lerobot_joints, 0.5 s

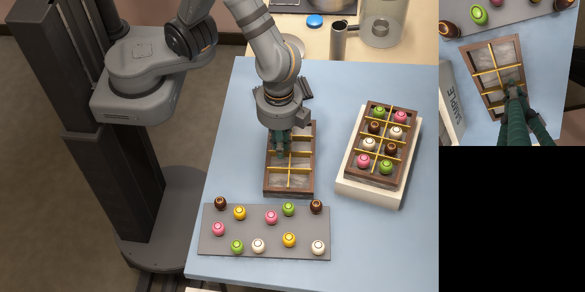R joints -20 58 19 122 -13 47 7, 442 -130 891, -1 0 -100, -83 -56 1, 7. Torso joints 705. Base. Camera 571 -888 1947, -21 57 -80, 97 19 -12
{"j1.pos": -20.2, "j2.pos": 57.8, "j3.pos": 18.6, "j4.pos": 121.8, "j5.pos": -12.9, "j6.pos": 46.5, "j7.pos": 7.0, "grip.pos": 6, "t1.pos": 705.0, "forward.pos": 0.0, "left.pos": 0.0, "turn_left.pos": 0.0}

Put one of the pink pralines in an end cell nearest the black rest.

{"j1.pos": -20.1, "j2.pos": 57.9, "j3.pos": 18.5, "j4.pos": 122.0, "j5.pos": -12.9, "j6.pos": 46.4, "j7.pos": 6.9, "grip.pos": 18, "t1.pos": 705.0, "forward.pos": 0.0, "left.pos": 0.1, "turn_left.pos": 0.0}
